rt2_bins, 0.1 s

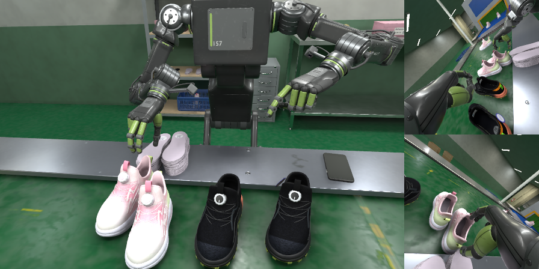R 500 -219 130, 26 -9 -96, 91 -32 28, 71, tips 15 5 124, 24 90 125, 6 93 125, -10 40 66, -21 39 60. L 501 173 228, 19 -25 -95, -55 77 -31, 0, tips 33 -78 95, 29 -110 122, 5 -40 64, -10 -38 59, -22 -38 54. Camera 1147 40 513, -88 -13 -46, -13 99 -3

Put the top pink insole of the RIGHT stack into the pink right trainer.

0 128 128 126 128 128 128 128 128 128 128 128 126 128 128 126 128 128 128 128 128 128 128 128 128 128 128 128 128 255 128 128 128 128 128 128 128 128 128 128 128 128 128 128 128
